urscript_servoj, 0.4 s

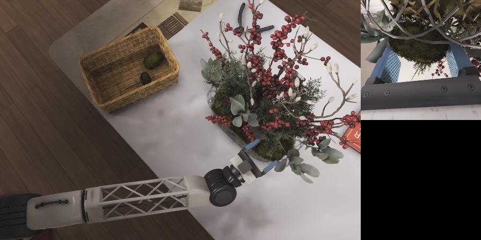R joints 33 81 -14 35 141 40 -140, 1278 -713 203, 93 -11 34, 12 99 -2, 74. Camera 974 -725 1124, 18 28 -94, 75 -66 -5
servoj([0.5694, 1.4154, -0.2502, 0.6034, 2.4540, 0.7066, -2.4365])
rq_move(53)

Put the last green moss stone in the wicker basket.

servoj([0.5809, 1.3779, -0.2429, 0.6787, 2.5490, 0.8379, -2.5170])
rq_move(80)
